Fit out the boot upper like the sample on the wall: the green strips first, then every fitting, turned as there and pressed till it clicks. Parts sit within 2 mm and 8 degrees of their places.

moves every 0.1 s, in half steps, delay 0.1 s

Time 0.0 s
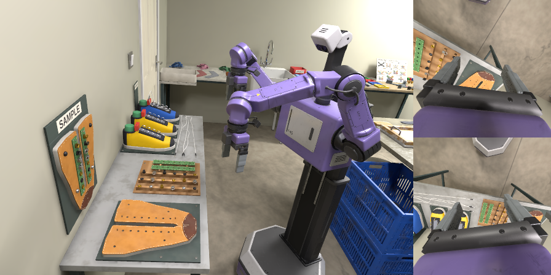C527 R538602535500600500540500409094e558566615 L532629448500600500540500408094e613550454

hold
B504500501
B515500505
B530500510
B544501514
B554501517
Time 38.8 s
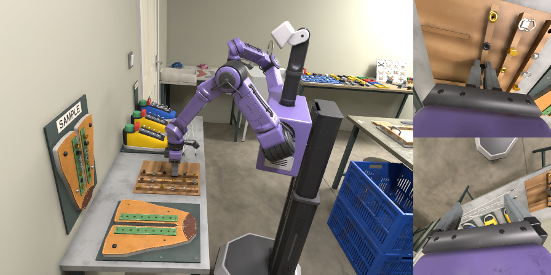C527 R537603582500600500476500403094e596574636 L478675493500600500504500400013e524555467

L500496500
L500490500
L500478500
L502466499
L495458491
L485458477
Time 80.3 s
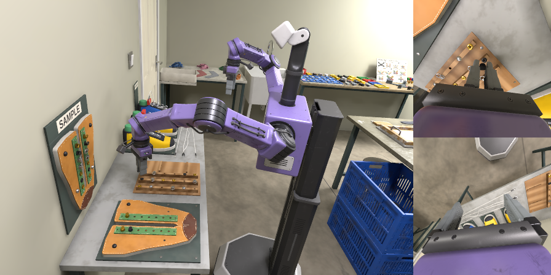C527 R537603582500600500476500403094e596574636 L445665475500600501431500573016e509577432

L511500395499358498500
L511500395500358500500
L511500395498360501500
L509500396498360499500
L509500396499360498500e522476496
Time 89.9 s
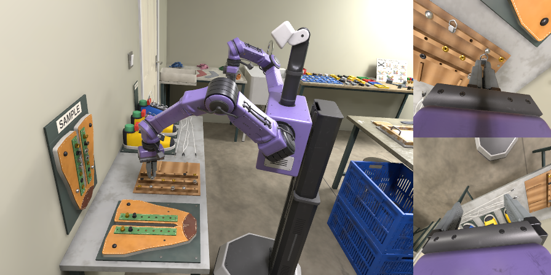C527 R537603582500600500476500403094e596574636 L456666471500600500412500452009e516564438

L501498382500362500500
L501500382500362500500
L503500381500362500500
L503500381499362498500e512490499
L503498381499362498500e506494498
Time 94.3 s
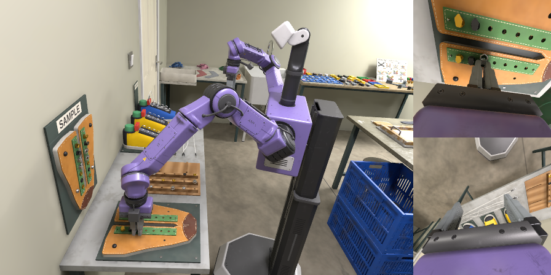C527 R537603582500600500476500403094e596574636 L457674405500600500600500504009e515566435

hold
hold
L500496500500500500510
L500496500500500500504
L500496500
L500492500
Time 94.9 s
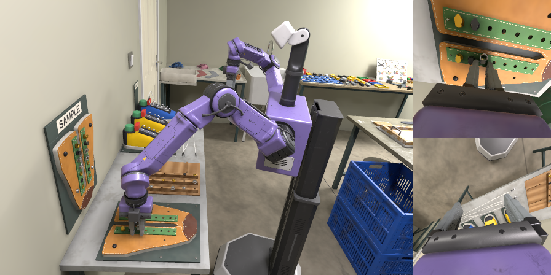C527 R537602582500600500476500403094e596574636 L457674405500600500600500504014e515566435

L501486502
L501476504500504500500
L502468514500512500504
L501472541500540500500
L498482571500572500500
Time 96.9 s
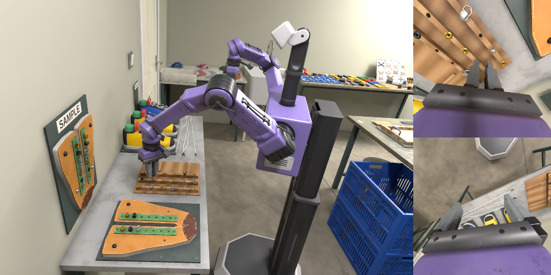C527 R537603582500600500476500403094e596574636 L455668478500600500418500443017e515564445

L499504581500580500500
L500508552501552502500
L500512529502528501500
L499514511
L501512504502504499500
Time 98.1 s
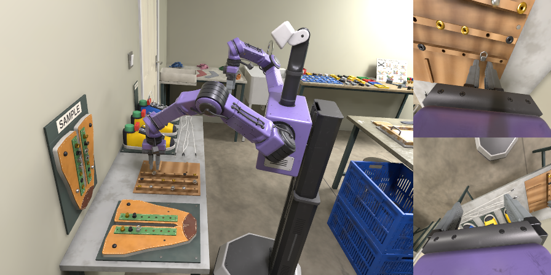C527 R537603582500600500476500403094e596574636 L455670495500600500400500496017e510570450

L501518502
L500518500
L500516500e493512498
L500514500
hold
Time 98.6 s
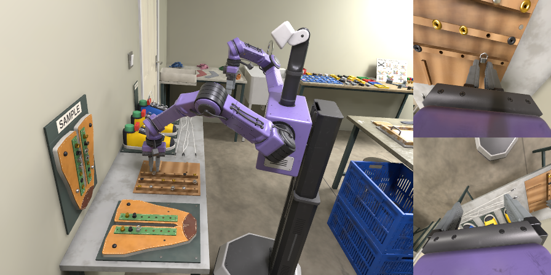C527 R537603582500600500476500403094e596574636 L455673495500600500400500496017e509572450

hold
hold
L500500500500500500483
hold
hold
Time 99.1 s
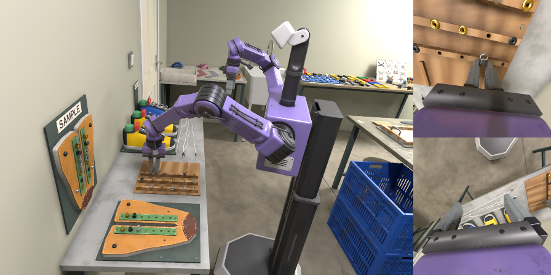C527 R537603582500600500476500403094e596574636 L455675495500600500400500496009e508573450

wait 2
L500494500
L500486500
L500472500
L501460498
L501456481
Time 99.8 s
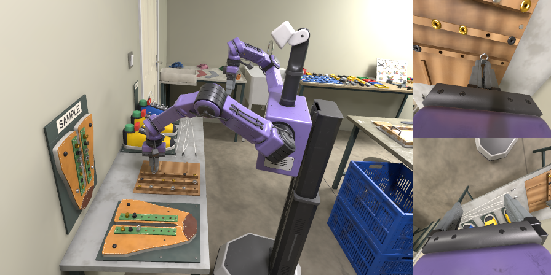C527 R537603582500600500476500403094e596574636 L455673495500600500400500496009e509572450

L501460458
L501472421
L502486392
L504496370
L504500362
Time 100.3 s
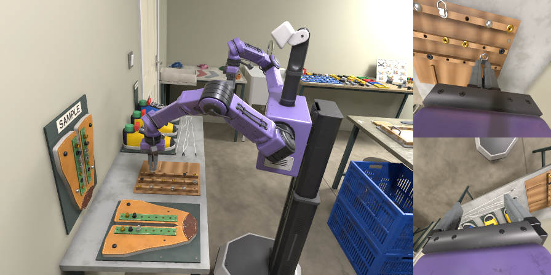C527 R537603582500600500476500403094e596574636 L455665484500600501400500495009e513567441

L504500360e533502406
L504500360e535508408
L503500358e538512411
L506502360498500501500e540516417
L504502362
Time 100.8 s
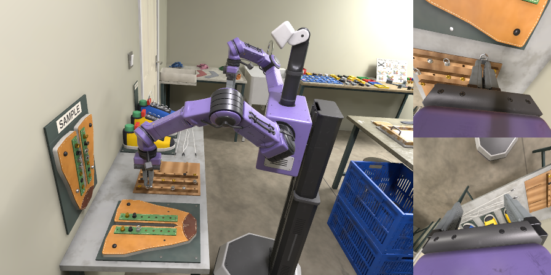C527 R537603582500600500476500403094e596574636 L456665456500600501400500496009e520568422

L504502370
L503502389
L501504413
L501508444
L500512469
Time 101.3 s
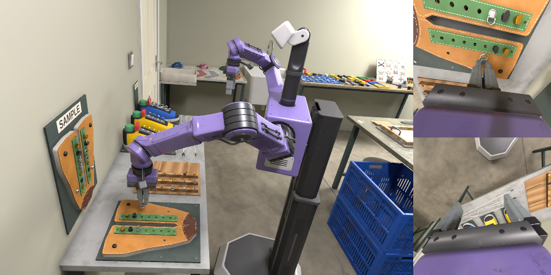C527 R537602582500600500476500403094e596574636 L456666430500600501400500496009e527571408

L501514487
L499512496
L500508500
hold
L500502500
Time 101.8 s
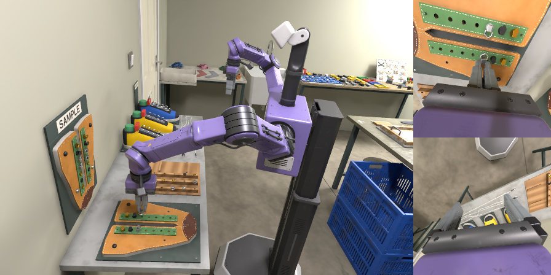C527 R537603582500600500476500403094e596574636 L456668426500600500400500496009e527573407

hold
hold
hold
L501508502
L501514502
L500520500
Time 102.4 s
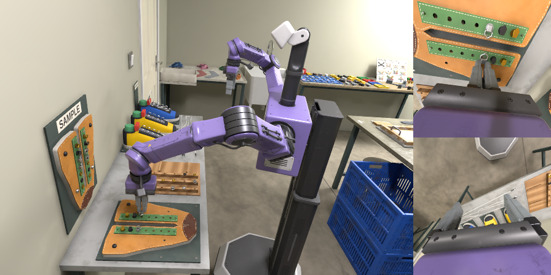C527 R537603582500600500476500403094e596574636 L456669426500600500400500496009e527573407

L500518500
L500516500
L500514500
L500512500
L500510500
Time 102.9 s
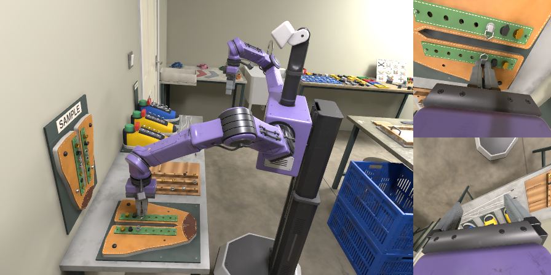C527 R537603582500600500476500403094e596574636 L456673426500600500400500496009e526574407

hold
hold
hold
L500506500
L500512500
L500522500
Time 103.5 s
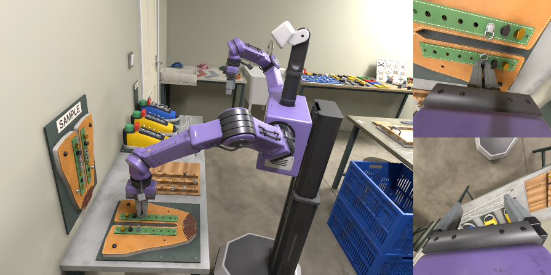C527 R537602582500600500476500403094e596574636 L456674426500600500400500496009e525575408

L500530500
L500532500
L500530500
L500514500e502512491
L502500499
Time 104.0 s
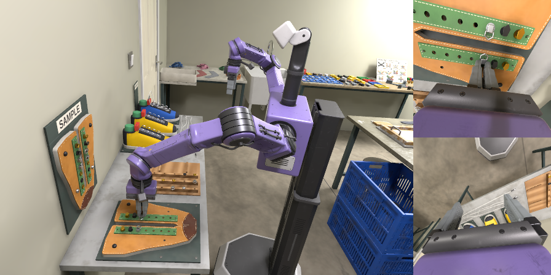C527 R538602582500600500476500403094e596574636 L456674426499600498400499496009e525575408

L502496499
hold
hold
hold
hold
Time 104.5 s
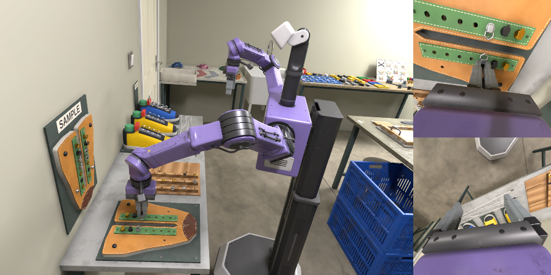C527 R537602582500600500476500403094e596575636 L456674426500600500400500496009e526576407

hold
L501496502500500500510
L501496502500500500504
hold
hold
L499498498
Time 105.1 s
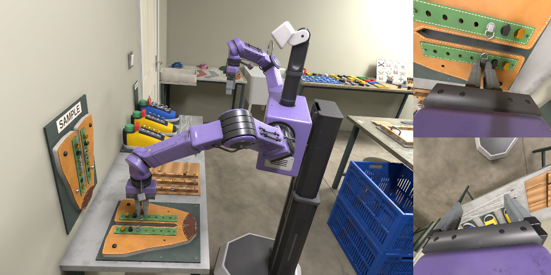C527 R537602582500600500476500403094e596574636 L456673427500600500400500496013e526575407

L499490498
L502480501
L504468507
L513468525500500500504
L527476553
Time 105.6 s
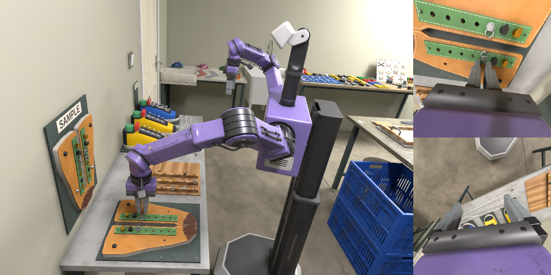C527 R537602582500600500476500403094e596574636 L457670427500600500400500496014e527574407

L541488582
L553496604500502500500e500464531
L558498615e496464538
L561500620e494464545
L561500620e491464552
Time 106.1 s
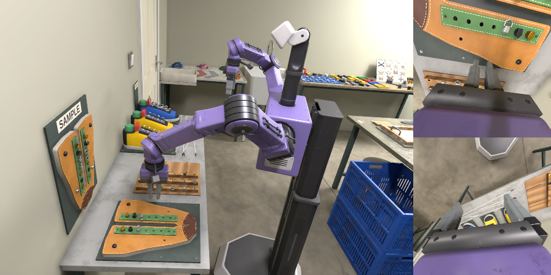C527 R537602582500600500476500403094e596574636 L465668445500600500400500496017e528567412

L560500616e490468556
L555500605
L546502585
L533506561
L520512536
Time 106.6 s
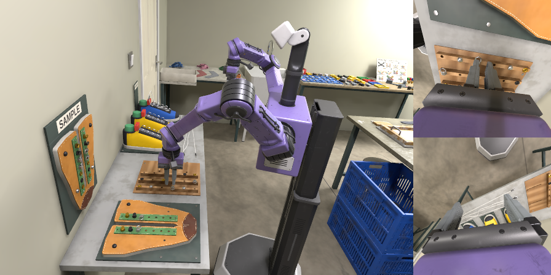C527 R537603582500600500476500403094e596574636 L477668467500600500400500496017e526560423

L509514518
L503514505
L501510502
hold
hold
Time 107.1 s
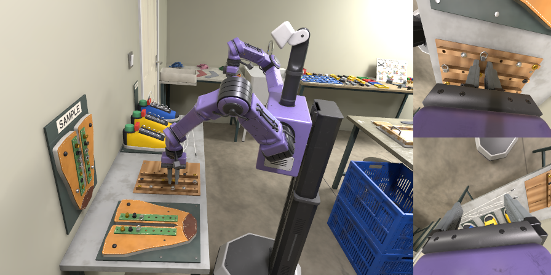C527 R537603582500600500476500403094e596574636 L478670470500600500400500496017e524560427

hold
L500506500
L498512501
L498518501500498500500
L498520501
L500516500
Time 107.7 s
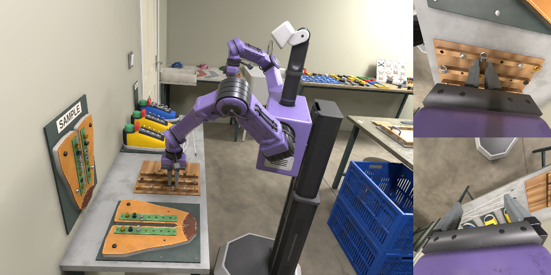C527 R537603582500600500476500403094e596574636 L478672471500600500400500496017e523560427

L500512500
hold
L500504500500500500483
hold
hold
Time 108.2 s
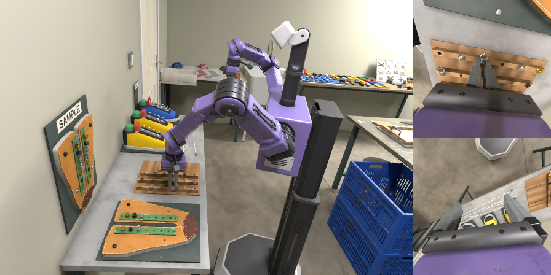C527 R537603582500600500476500403094e596574636 L478674471500600500400500496009e522561428

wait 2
L500494500
L500486500
L500472500
L499460498500498500500
L498456486500482500500
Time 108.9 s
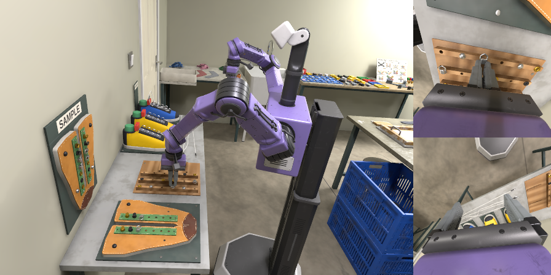C527 R537603582500600500476500403094e596574636 L478672471500600500400500495009e523561428

L494460471499460498500e528480488
L489474445499424498500e529478494
L482486424500394500500e527476501
L479496408500374500500e523476510
L477498400498366501500e519478518
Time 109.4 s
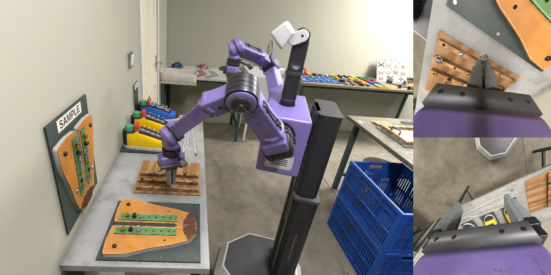C527 R537603582500600500476500403094e596574636 L476666461500600501412500452009e529556426

L477500399498362501500
L477500399500362500500
L475498399500362500500
L477498399500362500500
L477500399498362501500
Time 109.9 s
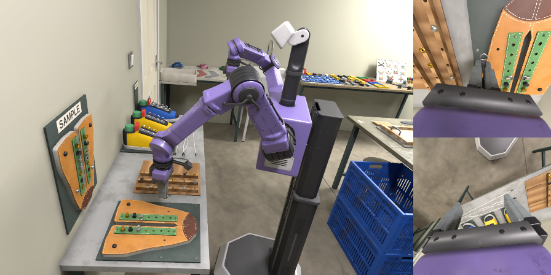C527 R537603582500600500476500403094e596574636 L471666441500600501491501400009e531553430

L477500399498362501500e483504521
L477500400500362500500
L477500400500362500500
L478500402500364500500
L479500406500372500500
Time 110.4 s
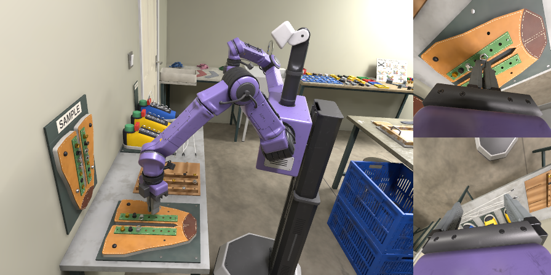C527 R537603582500600500476500403094e596574636 L467666420500600500579500439009e528554434

L483500422498392501500
L485504438498416501500
L491508461498444501500
L494514479500468500500
L499514490
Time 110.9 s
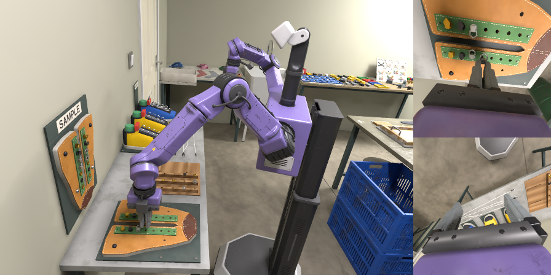C527 R537603582500600500476500403094e596574636 L464666406500600500600500501009e522558436

L499514496
hold
hold
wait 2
L501508502
L500516500
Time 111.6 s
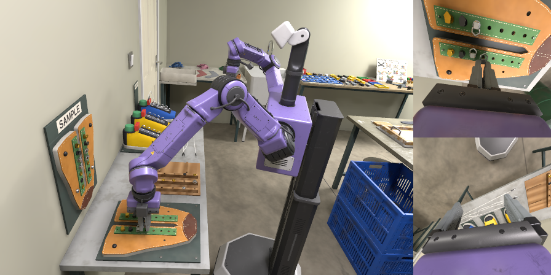C527 R537603582500600500476500403094e596574636 L463669405500600500600500504009e520560436

L500520500
L500520500
L502516499
L502514499
L502512499
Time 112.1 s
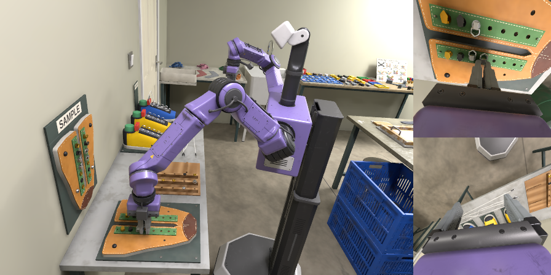C527 R537603582500600500476500403094e596574636 L463672405500600500600500504009e519561435

L500510500
hold
hold
hold
L500508500
L500514500
